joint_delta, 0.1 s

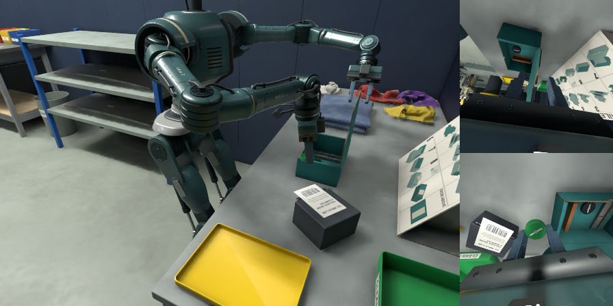R joints 75 40 -82 102 70 -85 50, 491 -149 928, 19 3 -98, -22 98 -1, 38. L joints 90 42 -94 66 129 -71 -75, 581 185 1011, 3 -64 -77, 100 0 4, 44. Torso joints 418. Base. Camera 594 -869 1341, -39 77 -50, 89 45 0

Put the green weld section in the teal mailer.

R505385502420477476585487 L498500500499500501498500 T502
